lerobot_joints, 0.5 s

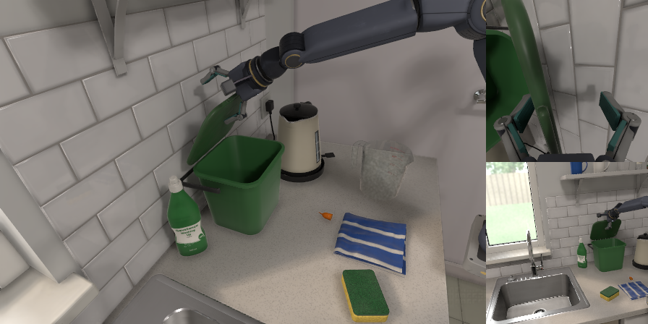R joints 12 29 38 81 -49 21 132, 742 152 1240, 83 20 -52, 52 4 85, 96. Camera 259 586 1477, 58 -61 -54, -76 -64 -10
{"j1.pos": 11.6, "j2.pos": 28.8, "j3.pos": 37.5, "j4.pos": 80.6, "j5.pos": -49.2, "j6.pos": 21.2, "j7.pos": 131.6, "grip.pos": 100}

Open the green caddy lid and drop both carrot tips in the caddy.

{"j1.pos": 10.3, "j2.pos": 29.6, "j3.pos": 36.4, "j4.pos": 78.6, "j5.pos": -49.9, "j6.pos": 21.2, "j7.pos": 132.0, "grip.pos": 100}
